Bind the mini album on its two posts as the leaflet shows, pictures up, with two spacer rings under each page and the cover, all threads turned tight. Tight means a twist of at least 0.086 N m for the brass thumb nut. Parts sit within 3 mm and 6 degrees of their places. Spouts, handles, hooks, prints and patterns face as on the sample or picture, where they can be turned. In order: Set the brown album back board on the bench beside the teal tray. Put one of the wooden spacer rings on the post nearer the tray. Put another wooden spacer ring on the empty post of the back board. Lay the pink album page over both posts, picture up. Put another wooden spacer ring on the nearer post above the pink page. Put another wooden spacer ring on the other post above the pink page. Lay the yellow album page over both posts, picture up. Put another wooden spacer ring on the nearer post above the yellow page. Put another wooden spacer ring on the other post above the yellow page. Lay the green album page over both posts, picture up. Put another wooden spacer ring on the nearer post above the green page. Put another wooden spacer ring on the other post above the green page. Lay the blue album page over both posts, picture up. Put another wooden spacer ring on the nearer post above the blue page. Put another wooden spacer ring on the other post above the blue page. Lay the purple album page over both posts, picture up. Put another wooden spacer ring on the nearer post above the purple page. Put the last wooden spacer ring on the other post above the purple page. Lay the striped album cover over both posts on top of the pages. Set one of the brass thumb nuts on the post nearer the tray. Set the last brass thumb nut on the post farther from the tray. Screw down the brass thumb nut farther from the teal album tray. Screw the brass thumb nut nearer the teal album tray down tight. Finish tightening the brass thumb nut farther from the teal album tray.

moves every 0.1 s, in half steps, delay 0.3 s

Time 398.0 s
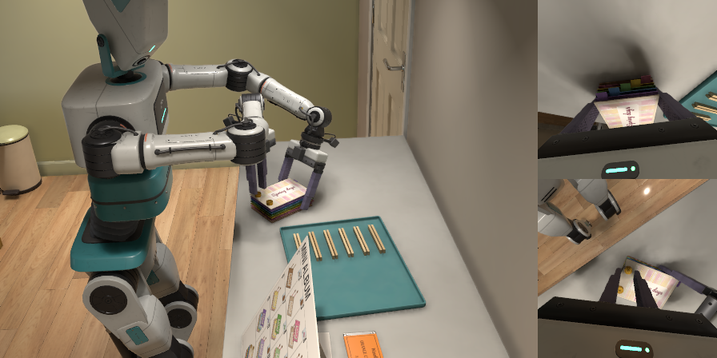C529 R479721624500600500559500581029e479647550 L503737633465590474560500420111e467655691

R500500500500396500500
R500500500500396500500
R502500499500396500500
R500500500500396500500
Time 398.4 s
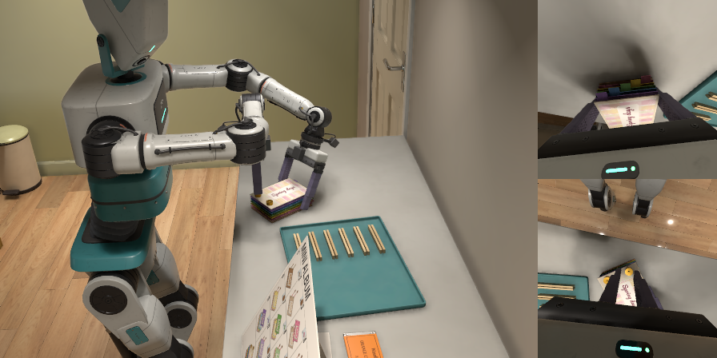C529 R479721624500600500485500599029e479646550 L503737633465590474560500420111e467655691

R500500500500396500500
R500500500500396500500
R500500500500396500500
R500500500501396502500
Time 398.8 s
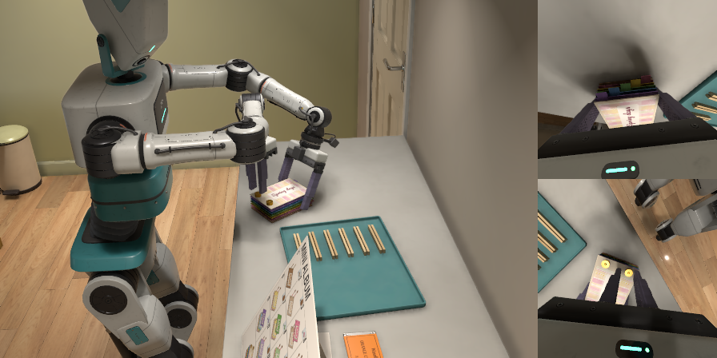C529 R479721624500600500419500559029e479646550 L503737633465590474560500420111e467655691

R500500500501396502500
R502502499500396500500
R499502498500404500500
R500500500500440500500
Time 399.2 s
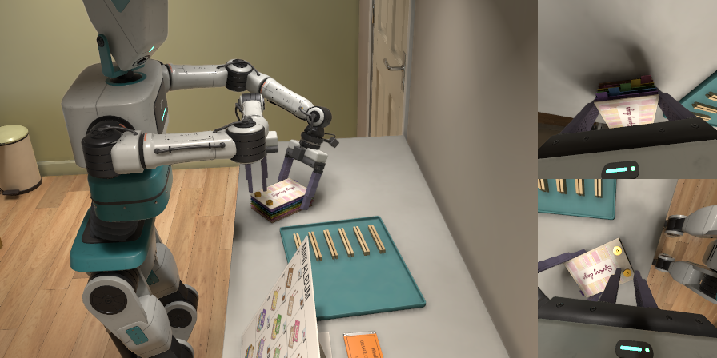C529 R479721624500600500401500483029e479646550 L503737633465590474560500420111e467655691

hold
hold
R500500500500500500500
hold
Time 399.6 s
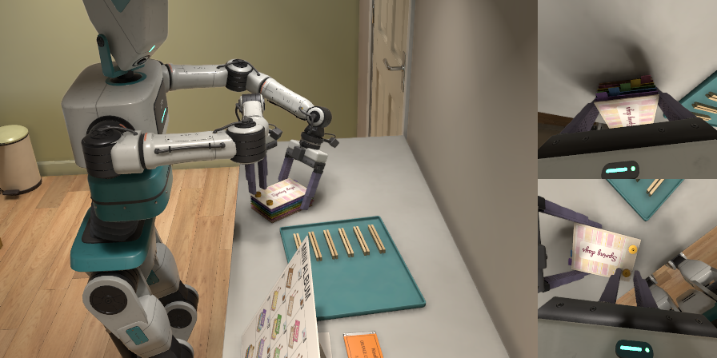C529 R479721624500600500425500433029e479646549 L503737633465590474560500420111e467655691

hold
R500510503
R498518504
R498520504
R500518503
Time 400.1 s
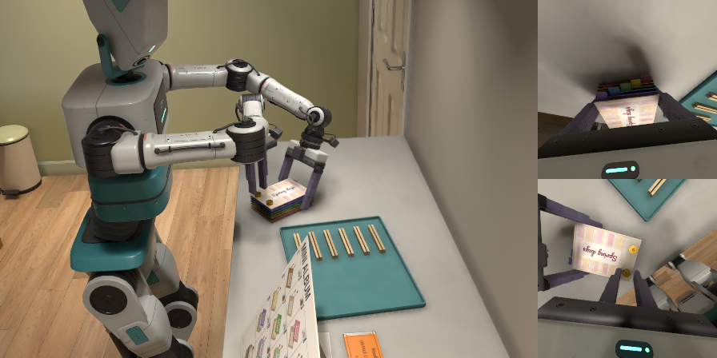C529 R479721624500600500426500433029e479646550 L503737633465590474560500420111e467655691

hold
R500504500
R500500500500500500471
hold
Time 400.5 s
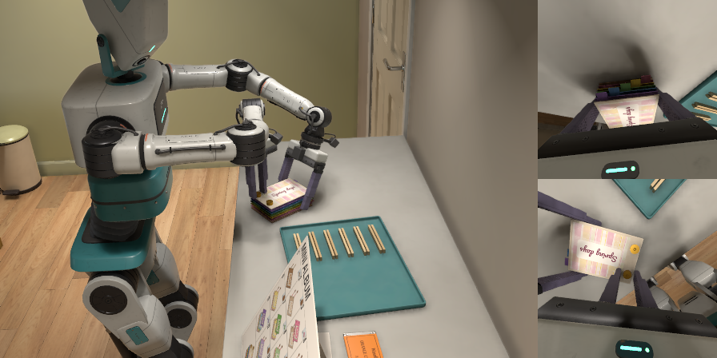C529 R479725625500600500425500433029e478648550 L503737633465590474560500420111e467655691

hold
hold
hold
hold
R500500500500506500500
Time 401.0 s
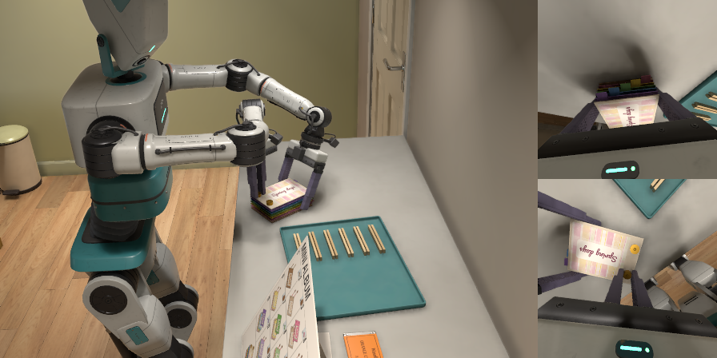C529 R479725625500600500425500433018e478648551 L503737633465590474560500420111e467655691

R500500500500544500500
R500500500500584500500
R500500500500600500500
R500500500500604500500
R502500499500604500500
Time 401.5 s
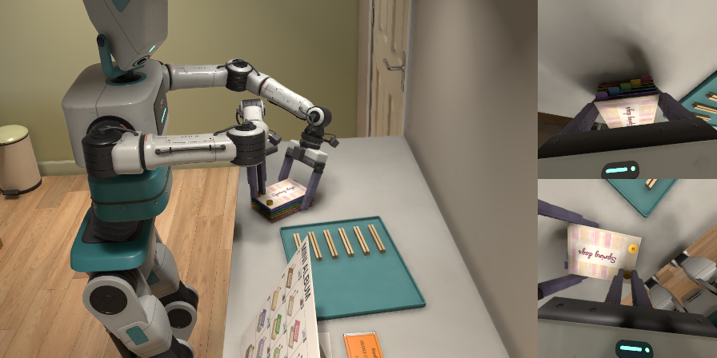C529 R479725625500600500417500444018e478648551 L503737633465590474560500420111e467655691

R502500499500604500500
R502500499499606498500
R503500500499606498500
R503500500500606500500
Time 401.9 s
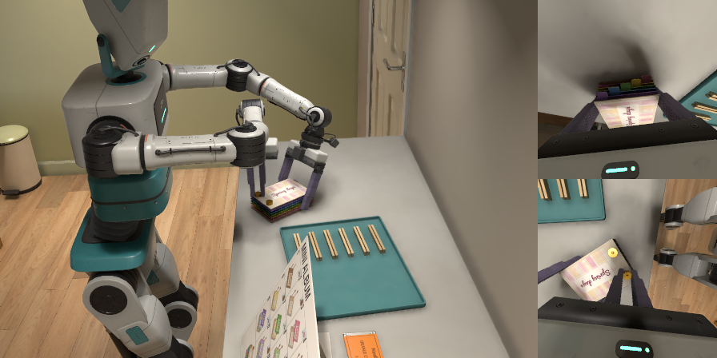C529 R479725625499600500401499517019e478649550 L503737633465590474560500420112e467655691

R504500499500606500500
R505500496499608498500
R505500496499606498500
R500500497500604500500
